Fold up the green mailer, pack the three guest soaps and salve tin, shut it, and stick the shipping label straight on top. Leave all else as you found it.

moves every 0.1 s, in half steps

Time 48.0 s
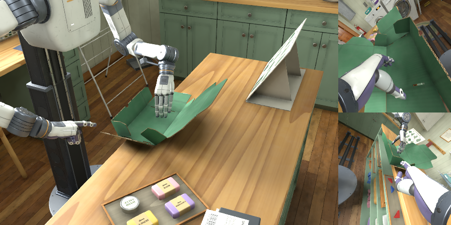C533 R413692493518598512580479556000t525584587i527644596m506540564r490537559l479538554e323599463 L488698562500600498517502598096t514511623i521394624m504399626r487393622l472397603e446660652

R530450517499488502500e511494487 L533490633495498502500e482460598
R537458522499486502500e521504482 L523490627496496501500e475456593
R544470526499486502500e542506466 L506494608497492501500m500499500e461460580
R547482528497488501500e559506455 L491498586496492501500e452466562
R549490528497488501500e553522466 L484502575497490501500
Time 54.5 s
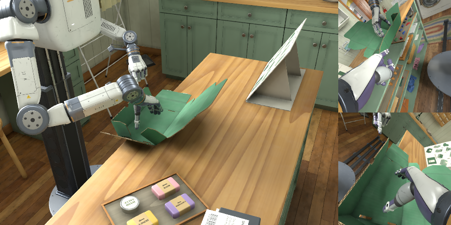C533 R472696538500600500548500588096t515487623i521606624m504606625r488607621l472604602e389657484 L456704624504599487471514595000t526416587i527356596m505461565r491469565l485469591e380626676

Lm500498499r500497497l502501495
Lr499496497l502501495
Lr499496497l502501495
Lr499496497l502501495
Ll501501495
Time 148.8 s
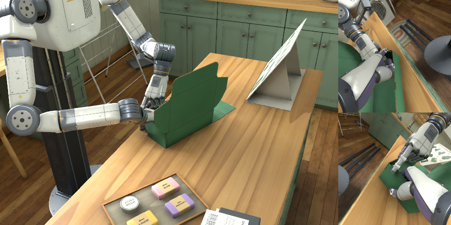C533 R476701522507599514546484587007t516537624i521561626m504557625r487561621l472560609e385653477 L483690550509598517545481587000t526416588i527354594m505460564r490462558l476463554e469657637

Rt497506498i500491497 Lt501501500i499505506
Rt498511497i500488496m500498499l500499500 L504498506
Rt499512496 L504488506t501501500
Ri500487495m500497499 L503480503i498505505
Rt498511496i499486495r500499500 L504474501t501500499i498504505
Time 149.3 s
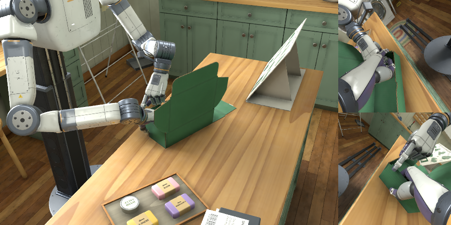C533 R477701523507599514546484587005t516539624i521561626m504556624r487561621l472559609e386653477 L483688551509598518545480587000t527417588i527356597m505460564r490462558l476463554e469657636

Rl500499500 L503466503i497504504
L509458510499500502500
L537464539490500505500t500500499i501499498
L571478574481500510500i502497497e503480575
L593492601476500515500e497474599
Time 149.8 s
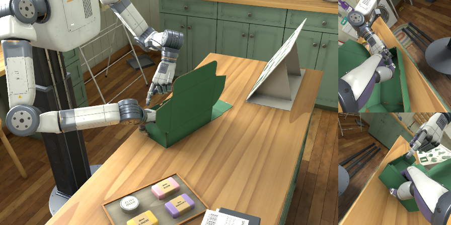C533 R476701522507599514546484587005t515538624i521560626m504556624r487560621l472558609e385653477 L492680560505599510546488588000t528417586i526358598m505460564r490462558l476463554e472654643

L600498608471500515500t500500499i501498498e494470594
L602504607471500515500e494470581
L602512607472500513500e497472563
L600524606474500514500e502478543
L599534603474500514500
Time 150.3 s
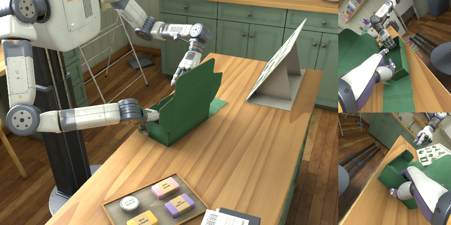C533 R476701522507599514546484587005t514538624i521560626m504557625r487560621l472558609e385653477 L515683584493599487546515588000t528417585i527356597m505460564r490462558l476463554e471647660

L599542603474500514500
L592540594474500512500
L558528563485500507500
L525512526
hold
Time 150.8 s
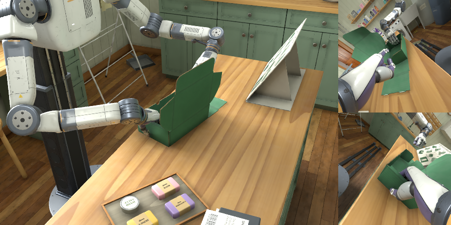C533 R477701522507599514546484587005t514538624i521560626m504557625r487560621l472558609e385653477 L530689599485595472544532584000t528417585i527356597m505460564r490462558l476463554e476644660

L498500499
L498500499500500500500
hold
hold
R492500504500494500500t502522491i499483493m500494497r501498500l500499500 L469510510497496501500t498500502
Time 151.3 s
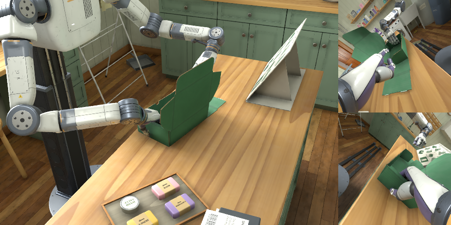C533 R476701522507599514546484588005t514538624i521559626m504557625r487560621l472558609e385653477 L530689599486595472544531584000t528417585i527356597m505460564r490462558l476463554e476644660

R483500507500488500500t504534482i499476489m501490495r501496499l501498500 L441518522495492502500
R471500511500482500500t505535481 L434520525495492502500
R463500514500476500500i499474488m501489495r500497499l500498500 L451512519495492502500
R462500516500474500500i500474488 L461510514495494502500
R462500516500474500500l500498500 L466512513497496503500
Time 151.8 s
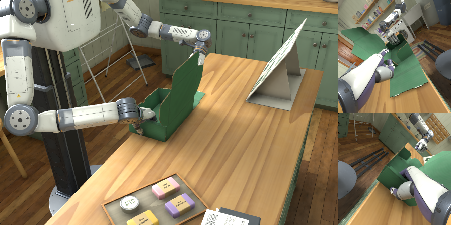C533 R469701525505599515530484594003t515540623i522558626m505557625r488557620l472556609e384652476 L517693604486593467538536585000t526417587i527356597m505460564r490462558l476463554e464647668

R464500517500474500500 L468510512497496503500
R467500516500476500500i498476489m500488494r500497499l501497499 L471508511497496501500
R479500512500484500500 L481504506
hold
Rt505534481i500474488
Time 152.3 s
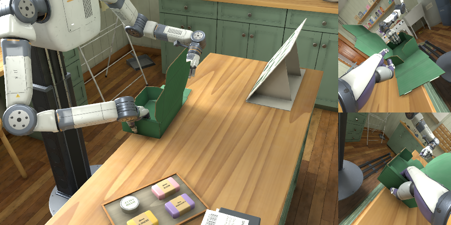C533 R463701528503599515517485597003t515540623i519559626m505557625r488555620l473553609e384652475 L512694606486593466536537586000t526417587i527356597m505460564r490462558l476463554e458647671

hold
R500500500
Rt503528486i499480491m499491495r500499500l499501500 L499506491497498501500t500501501l499501500
Rt501521491i499484493m499493496r500500501 L499514472496494501500
Rt500513496i498489496m499496498r500501501 L498522457495492502500l499501500
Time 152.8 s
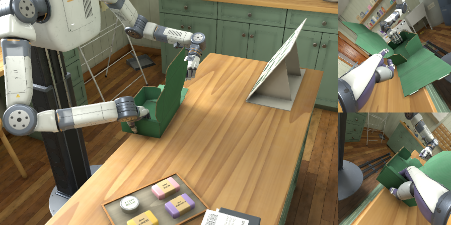C533 R464701528503599515518485597004t516539624i524559626m504556625r488556621l472555609e384652475 L512695602486592464534539586000t526417588i527356597m505460564r490462558l475464554e458648670

Rt499509497i497491497m500497499l500501500 L500526453495492502500t500501501l499500500
Rt499507498i498493497m500498499 L498528463l498500500
Rt500505498i499493498 L499524478
Rt500504499i499494498r500501500 L499520491500498500500
Rt500503499i499495498l500501500 L497518497l499500500
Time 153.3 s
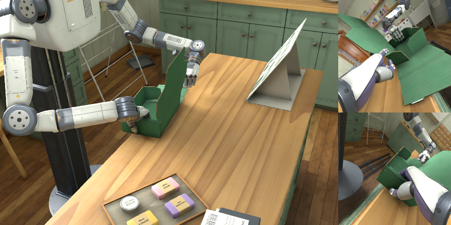C533 R463701528503599515518485597006t515537624i522559626m504557625r488557621l472555609e384652475 L512701596486591462530541586000t526418589i527356597m505460564r490462558l473464554e457652665

Rm500498499 L494516498l499500500
Rt500503499m500499499r500501501 L494512500l499500500
Ri500496499 L494510500l499500500
Rl500501500 L494510500l499500500
Rt500502499 L494510500l499500500
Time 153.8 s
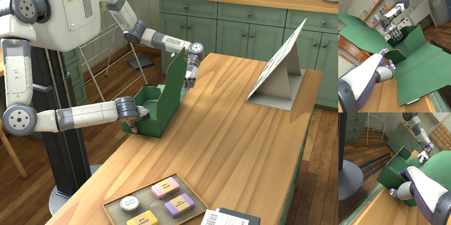C533 R463701528503599515518485597006t515537624i522559626m504557624r488558622l473557609e384652475 L511704596486591462530541586000t526418589i527356596m505460564r490462558l471464554e456653664

Rr500499500 L494510500i500501501l499500500
Rl500501500
L496506499i501501502l499500500
Rt501503500m500499500 Li502501501
Rr500499500l500501500
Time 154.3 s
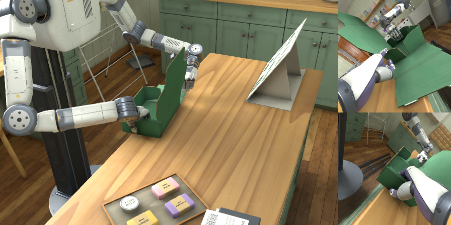C533 R463701528503599515518485597007t515537624i522559626m504557624r488557622l473558609e384652475 L510705595486591461530541586000t526418589i526352592m505460564r490462558l471464554e455653664

L499504502i502500500
hold
Rt500502499l500501500 Li500500499
Ri499497499 Li499500500
Li499501501
Rt500501500l500501500
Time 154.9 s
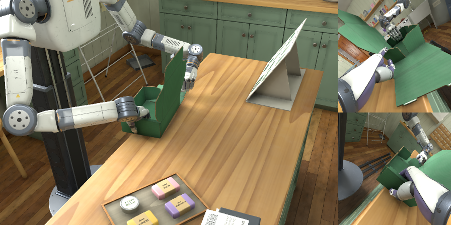C533 R463701528503599515518485597007t515536624i521559626m504557625r488556622l473559609e384652475 L510705596486591461530541586000t526418589i527351590m505460564r490462558l471464554e455653664

hold
R500502500495500502500m501500500 Li501501501
R502502501490500503500i500498499l500501500
R501504503488500504500
R501504503488500504500
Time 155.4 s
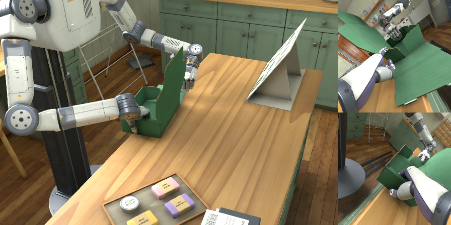C533 R464701528501599510518490598007t515536624i521559625m505557625r488556622l473561609e385651475 L510705596486591462530541586000t526418589i527352591m505460564r490462558l471464554e455653664

R501504503488500504500i500498500l500501500
R501504503488500504500
R499504502490500503500
R500502500l500501500
hold
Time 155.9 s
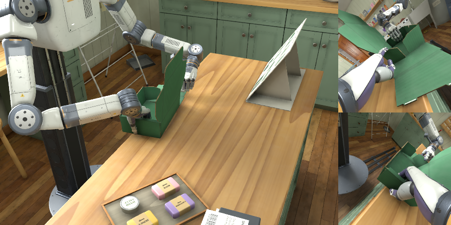C533 R464702528498600502518498598007t515536624i521559626m505557625r488556622l473562609e387651475 L510705596486591462530541586000t526418589i527352591m505460564r490462558l471464554e455653664

hold
R500500500t500501500i500499500 Lt500498499i500507510l501500500
Rt500499500i500499500 Li500507509
Rt500498500i500502500m500502500r500502500l500502500 Li500509511
R500498500t500496500i500504500m500505500r500505500l500504500 Li499509510l501500500
R502492501501504498500t500493500i500507499m500507500r500510500l500506500 Li498503504l501500500
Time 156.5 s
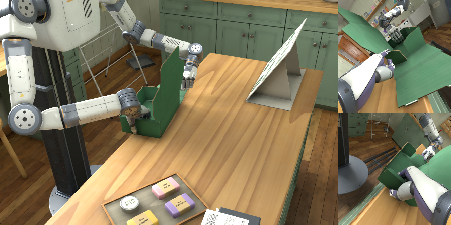C533 R463701528499600502518498598014t515533625i521563626m505561625r488559622l473565609e387651475 L510704596486591460530542585000t526416588i529357597m505460564r490462558l473464554e455653664

R501484503503510497500i500506499m500506500r500508500l500503500 Li497497496l501500500
R501478503505514498500 Li495495493l501500500
R501476503508516496500m499502500 Li494495493l501500500
R501478504508514496500 Li496496493l501500500
R501480504506514496500i500498500 Li500496493l501500500
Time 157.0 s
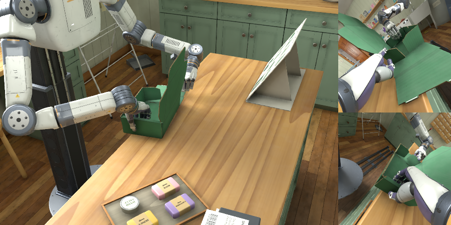C533 R464696529502600507529493595026t515527625i521568625m504568625r488566622l473567609e383651474 L510705596486591461530541586000t526416588i523350588m505460564r490462558l474464554e455653664

R501486504m500499500 Li505498496
Rt501502499i500498500m500498500 Li509499498l501500500
R502498501502500501500t501503499i500498500 Li511501501
Ri500498500 Li510503503l501499500
Rr500496500l499497500 Li504505507
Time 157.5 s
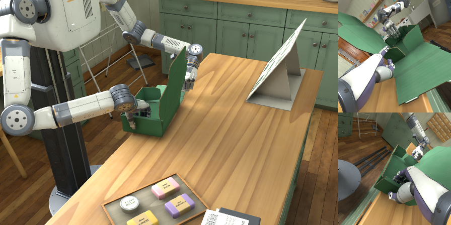C533 R464695530503600508532491594025t515526624i521566626m504567626r488566622l473567609e382651474 L510705596486591462530541586000t526416588i535351589m505460564r490462558l475463554e455653664

Rt501508498i500497499m500498499r500495500l499495500 Li495508511
R500500500t501513497i500495498m500497498 L499500502503500499500i487511514
Rt501513497r500498499 L499500504505500498500i486511513
Ri500496499m500498499r500497499 L496502505510500495500i486513512
Rt500507498i500496499r500497499 L495506507512500496500i489512510
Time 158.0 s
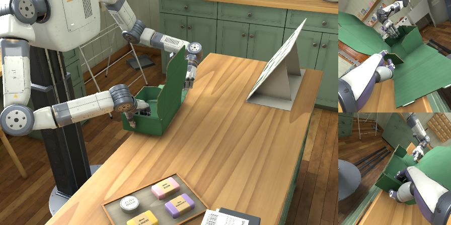C533 R464695530503600508532491594014t516534623i521563624m504564624r488562622l472563609e382651474 L509704596488593464531538587000t526416588i519362602m505460564r490462558l476463554e455652665

Rt500505499 L495506507512500496500i496507506
Rt499501500i500498500m500499501 L495502507512500496500i507496498
Rt499499500i500500501m500500501r500499500l500499500 L495502507510500497500t502502498i514491492
Rt499499501i500501501 L497502503t502504501i514489486
Rl500498500 Lt501501499i514494491
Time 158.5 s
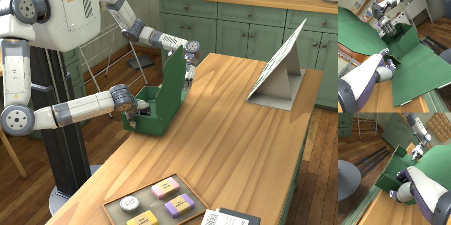C533 R464695530503600508532491594016t515532624i521563625m504563625r487562622l472562609e382651474 L508705598489595471532531590000t527419587i531354593m505460564r490462558l476463554e454651667

Rt499499501 Lt498499500i505497495
L500500500t498497500i496502504
Rt500501500 L500498500t498498500i490505507
L499488502i491505506
L499476504i491500500
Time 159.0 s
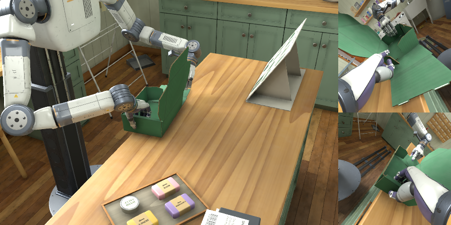C533 R464695530503600508532491594019t515530625i521563625m504563625r487561622l472560609e382651474 L508704598490595471532531590000t525416587i525359600m505460564r490462558l476463554e454651668

L502470505497498501500i494495493
Rt500501499 L509468505493496502500i500495493
L520470505488494504500i505498497
L528476506483494505500
L522486504488494504500
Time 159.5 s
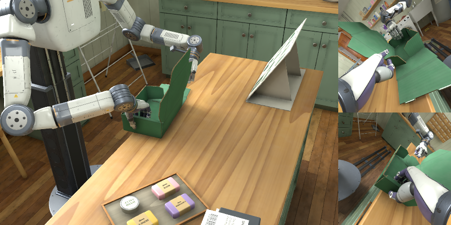C533 R464695530503600508532491594020t515529624i521563625m504563625r487561622l472560609e382651474 L512697599488592462527539588000t525416587i526356597m505460564r490462558l476463554e454650669

L510494501
hold
hold
hold
hold
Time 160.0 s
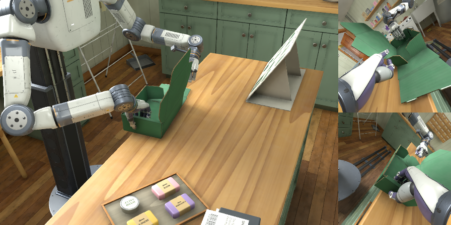C533 R464695530503600508532491594020t514529624i521563625m504563625r487561622l472560609e382651474 L512696599488592461526540588000t525416587i526356597m505460564r490462558l476463554e455650668

Lt501500500
hold
hold
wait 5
Rt501502500 L503510492500502500500
L506518483
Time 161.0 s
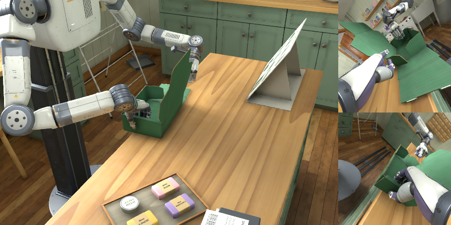C533 R464695530503600508532491594020t515528624i521563625m504563625r487561622l472560609e382651474 L513697599488592462527540588000t526416587i526356597m505460564r490462558l476463554e455651668

L506524479500504500500
L505522480
L502522488500502500500
L500518494
L496514499
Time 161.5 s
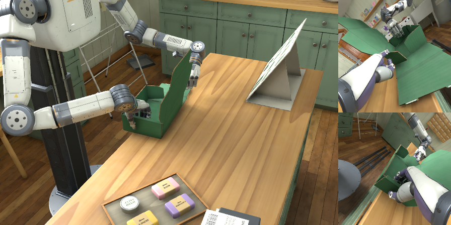C533 R464695530503600508532491594020t515528625i521564625m504563625r487561622l472560609e382651474 L513702595487591462528540587000t526416587i526356597m505460564r490462558l476463554e457652664

Rt500502500 L496510501
L494508500i502495493
L494508500
Rt500503499 L494510500i502495493
L494508500
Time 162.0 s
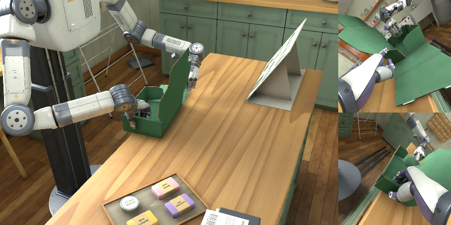C533 R464695530503600508532491594020t515528625i521564625m504563625r487561622l472560609e382651474 L512704595487591462528540587000t526416587i528351590m505460564r490462558l476463554e456653663

L494508500i500501501
L496506501i499504505
Li498506508
Li497510511
L500502500i497513513
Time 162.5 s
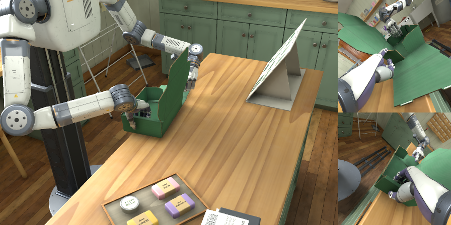C533 R464695530503600508532491594020t515528625i521564625m504563625r487561622l472560609e382651474 L511705595487591461528541587000t526416587i526356595m505460564r490462558l476463554e455653663

Li498513513
L500506500i499508509
Li500505506
Li502499500
Rt500504499r500501500 Lt501501498i502494494
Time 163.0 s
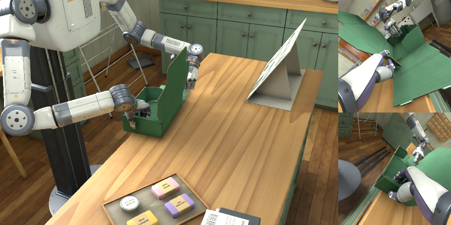C533 R464695530503600508532491594020t515529625i521564625m504563625r487561622l472560609e382651474 L511705595487591461528541587000t526416587i527362603m505460564r490462558l476463554e455653663

R503502499496502501500t501516495i499493498m501496499r500499500 L500490500t502503500i503490488
R507504498490502503500t503530489i499485495m501492498r500497499 L500476500t501500499i502489486
R510504497488502504500t505540480i499478491m501488496r501494498 L499464504t499499501i500493490
R507504498t504530484m500490495 L496472505t498498501i498501502
Rt504529485i499479491m500489495r501495498l500498500 L497486503500498500500t498499501i498505507
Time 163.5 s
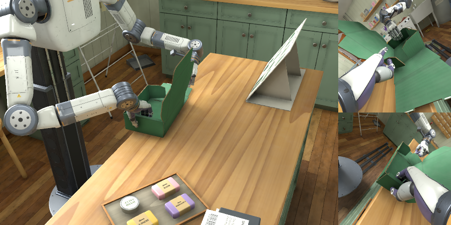C533 R465696529501600502533497594003t515541621i521559624m505559624r488559621l472560609e384651475 L511700595488592462528540587000t526416587i528351589m505460564r490462558l476463554e455652666

Rt504529484m500488495 Li499505507
Rt505530483i499479490r500496499l500497500 Li500503504
Rt505531483 L500500500
R503500499497500501500 L499494502
R503502499496502501500 L496484505503498499500
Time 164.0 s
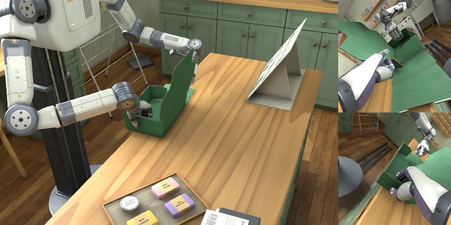C533 R465696529500600502533498594003t516540622i522558624m504558624r488558621l472557609e385651475 L511699596488592462528540587000t525416587i527356597m505460564r490462558l476463554e454652666

R503502499496502501500 L488474517507496498500
R503504499495502502500 L479466529509492499500
R502504501495500502500 L470460542511488498500
R500506500 L462456548516484497500
R498508499497500501500 L448448539527480497500
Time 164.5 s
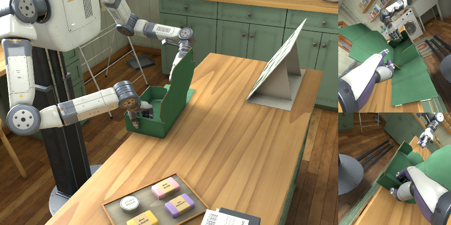C533 R466697529500600498533502594003t516540622i522558624m504558624r488558621l472557609e386652475 L504690604493595471520530593000t525416587i527356597m505460564r490462558l476463554e446647677

R498506499497500501500 L437440516537474496500
R500504500 L429434473549470499500e481464540
L426436433555468501500e526490505
R501504498502500501500 L427436412559466502500e567524460
L427438406559462502500e596554409
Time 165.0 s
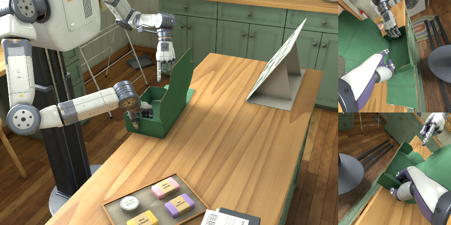C533 R466697529499600498533502594003t516540622i522558624m504558624r488557621l472557609e386652475 L487675595496599512496488599000t525416587i527356597m505460564r490462558l476463554e446642682

R506504496 L427444402557460506500e604580350
R511504493500502500500 L424452397554458511500e608576309
R516504491 L431462401545464512500e620532326
R516504491 L442472411536468513500e644472371
R516504491500502500500t503531483i498480491m501489495r500496499 L449480422531472513500e654430396
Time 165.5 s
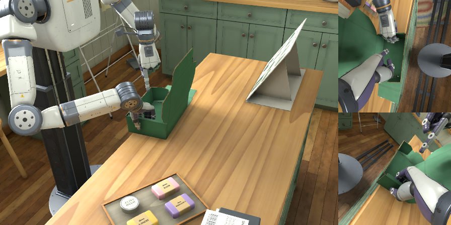C533 R468697527500600498534502594003t516540622i522558624m504557624r488557621l472557609e388652475 L470665574481587545470451582000t525416587i527356597m505460564r490462558l476463554e474652646

R518504492500504500500 L445482421534468517500e642414383
R519504490 L436478411538464520500e614412354
R517504489 L432486393541462523500e576422340
R512504491500502500500 L435506379542462526500e542434341
R506504494 L450516397532468522500e517452376
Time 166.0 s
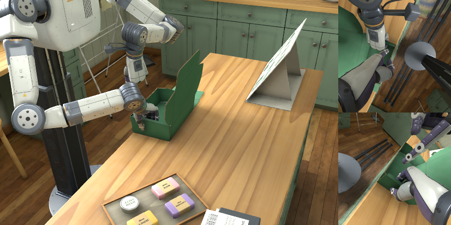C533 R472697526500600498535502593003t514540622i517558624m504557624r487557621l472557609e390651476 L454662551454565561460424551000t525416587i527356597m505460564r490462558l476463554e498633612

L476512443516480514500e505474438
hold
L500500500
R503504499
Rt503528486i503482493m500492496 L501500498500500500500
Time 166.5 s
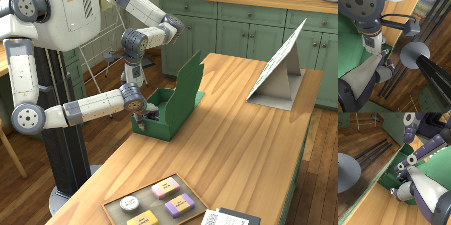C533 R472697526500600498536502593003t514540622i517558624m504557624r487556621l472557609e390651476 L452663547448560561461420546000t525416587i527356597m505460564r490462558l476463554e499629604

Rt502521491i503486495m500494497r500498499
Rt501513496i503490497m500496499r500499500
Rt499507498i501493498m500497499
Rt499505499i501495499m500498500
Rt499504499i500497499m500498499
Rt499503499i500498499r501500500
Rt499503499
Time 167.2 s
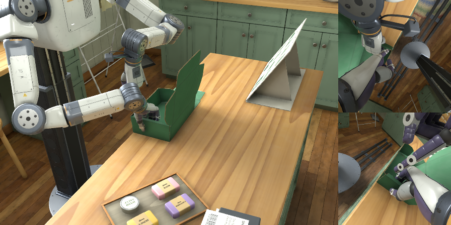C533 R472697526500600498536502593005t515538623i521558625m504557624r487556621l472557609e390652476 L452663547448560561461420546000t525416587i527356597m505460564r490462558l476463554e499629604

Rt499502499i500497499m500499499
Rt500501499r499501500
Ri500498499m500499500 L503504499500502500500
Rt500501500i500498500m500500501 L511512500498506499500e507490505
Ri500499500 L515520501498508499500e513484507
L516522502498508499500e513482505
Ri500498500m500498500l500499500 L511520500498508499500e512484502
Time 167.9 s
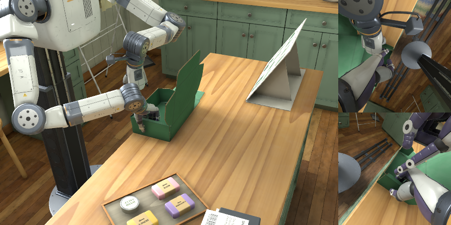C533 R472698525500600498536502593007t515536624i521559625m504558624r487558621l472557609e390652476 L454666547451561563463421548000t525416587i527356597m505460564r490462558l476463554e501627605

L506518500e510484501
Ri500497499 L502512501e508488501
Rt500503500l500499500
L500502500
hold
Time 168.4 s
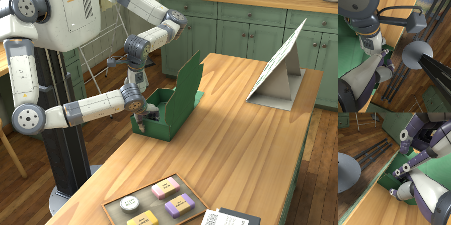C533 R472698525500600498536502593006t515536624i521558625m504557625r487558621l472556609e390652476 L455668547453561563464421549000t525416587i527356597m505460564r490462558l476463554e502625605

Rm500498499l500499500
Ri500497499
Rt500503499 L500502500e503494499
Le506486496
L501504498
L499504497e508484494
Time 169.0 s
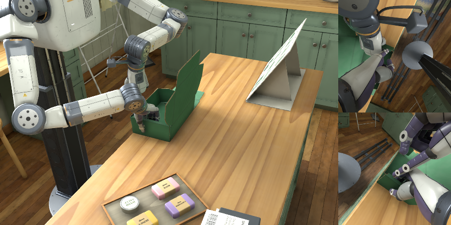C533 R472698525500600498536502593006t515536624i521558625m503557625r487558621l472555609e390651476 L455669547453561563463421549000t525416587i527356597m505460564r490462558l476463554e503623605

L498506499e506488496
L500506500
L500506500
L500506500
L500506500
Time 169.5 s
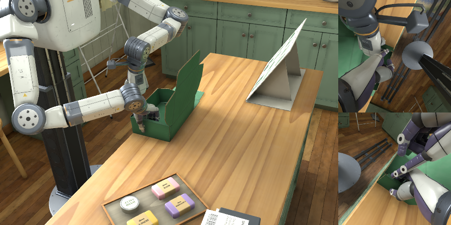C533 R472698525500600498536502593006t515536624i521558625m503557624r487558621l472555609e390652476 L455670547453561563463421549000t525416587i527356597m505460564r490462558l476463554e504622605

L500508500
L500508500i500497496
L500510500i501495493
L502512501
L503514499i502496493
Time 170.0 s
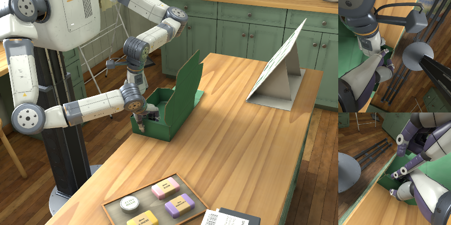C533 R472698525500600498536502593006t514536624i521558625m503557624r487558621l472555609e390652476 L455671547454563562463423551000t525416587i527356597m505460564r490462558l476463554e503622605

L504516499i502496493
L503516499i502496494
hold
Rt501505499i500498500 Li502498499
Li501502503
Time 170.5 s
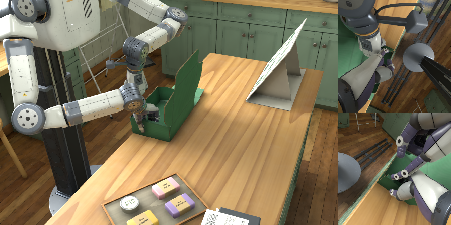C533 R472698525500600498536502593007t514535624i521557625m504556624r487558621l472555609e390652476 L455671546454565561462424553000t525416587i527358598m505460564r490462558l476463554e503622606

Li501504506
Rt502505499 Li501504505
Rt503514495i499493497m501496498r501499500 Li502502503
Rt504528488i499485494m501492497r501498499 Li504497497
Rt506539478i498479490m501489494r501496499 Li505494492
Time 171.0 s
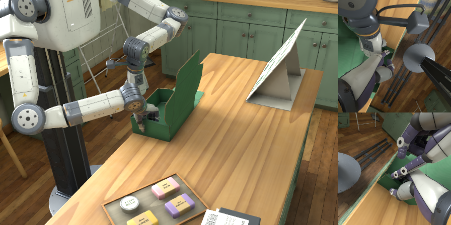C533 R472698525500600498536502593004t515538624i522557625m504556624r488557621l472555609e390652476 L455671546454565560461424553000t525416587i526360601m505460564r490462558l476463554e504622606

Rm501489494 Li506493491
Ri497479490m501488494l500499500 Li506495494
Rr500497499 Li505495494
Li503495494
Ri501479490 Li502495493
